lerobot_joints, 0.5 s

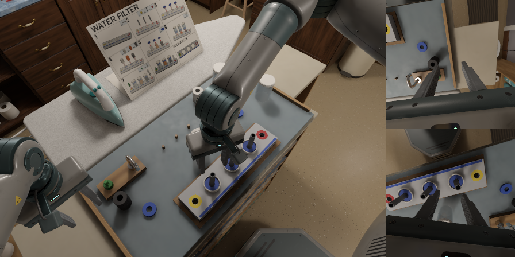R joints 105 7 -107 109 -81 71 -58, 483 60 119, 0 0 -100, 41 91 0, 58. L joints 110 56 -110 100 -80 85 -138, 600 377 176, 0 0 -100, 0 100 0, 58. Torso joints 745. Base. Camera 303 285 738, 41 -37 -83, -70 -71 -3
{"right_j1.pos": 105.1, "right_j2.pos": 7.5, "right_j3.pos": -107.2, "right_j4.pos": 108.9, "right_j5.pos": -80.6, "right_j6.pos": 71.2, "right_j7.pos": -58.4, "right_grip.pos": 45, "left_j1.pos": 110.1, "left_j2.pos": 55.6, "left_j3.pos": -109.9, "left_j4.pos": 100.3, "left_j5.pos": -79.8, "left_j6.pos": 85.0, "left_j7.pos": -137.7, "left_grip.pos": 46, "t1.pos": 745.2, "forward.pos": 0.0, "left.pos": 0.0, "turn_left.pos": 0.0}

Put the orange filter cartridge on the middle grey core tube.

{"right_j1.pos": 105.5, "right_j2.pos": 19.6, "right_j3.pos": -107.1, "right_j4.pos": 103.1, "right_j5.pos": -78.3, "right_j6.pos": 75.3, "right_j7.pos": -86.8, "right_grip.pos": 45, "left_j1.pos": 110.1, "left_j2.pos": 55.7, "left_j3.pos": -109.9, "left_j4.pos": 100.2, "left_j5.pos": -79.8, "left_j6.pos": 85.0, "left_j7.pos": -137.8, "left_grip.pos": 46, "t1.pos": 745.2, "forward.pos": 0.1, "left.pos": -0.1, "turn_left.pos": 0.0}
